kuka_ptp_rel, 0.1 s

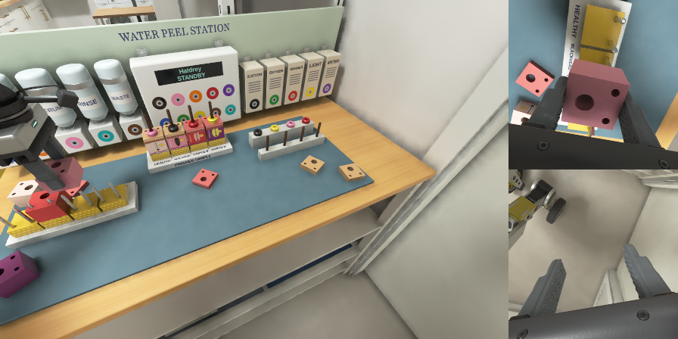R joints 127 91 -91 136 -63 115 1, 240 -330 254, 0 0 -100, 76 -65 0, 64. L joints 120 66 -122 99 101 -84 137, 435 364 147, 0 0 -100, -95 -30 0, 52. Torso joints 421. Base. Head -3 45. Camera 121 -5 446, 71 -4 -71, -6 -100 0

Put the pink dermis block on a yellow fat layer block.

L: PTP_REL {A1 -0.01, A2 0.14, A3 -0.02, A4 0.09, A5 -0.09, A6 0.02, A7 -0.03}
L: GRIP(41.7)
